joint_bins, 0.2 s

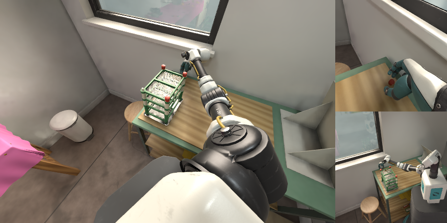R joints 40 48 58 44 -64 13, 551 -626 82, 13 22 -97, 84 -54 -1, 34, tips 15 22 124, 24 72 125, 6 71 125, -10 40 66, -21 39 59. Torso joints 308. Base. Head -40 52. Camera 79 -55 598, 42 -40 -81, -64 -77 4

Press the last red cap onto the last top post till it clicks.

145 123 92 123 144 119 91 128 128 128 128 128 128 128 128 128 128 128 128 128 128 128 128 128 128 128 128 128
